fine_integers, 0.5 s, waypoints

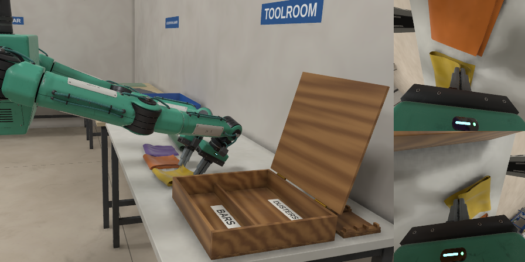R 696 -90 883, -49 16 -86, -87 -4 49, 3. L 668 28 885, -48 -20 -85, 87 3 -50, 3. Base. Camera 273 -1346 1378, 30 92 -24, 95 -30 4
69552,-8951,88327,19852,-19890,-6935,275,66764,2790,88468,-19132,-20769,7176,284,0,0,0

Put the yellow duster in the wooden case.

69475,-8934,88316,19848,-19884,-6945,2050,66741,2804,88478,-19127,-20764,7182,1968,-4,3,0
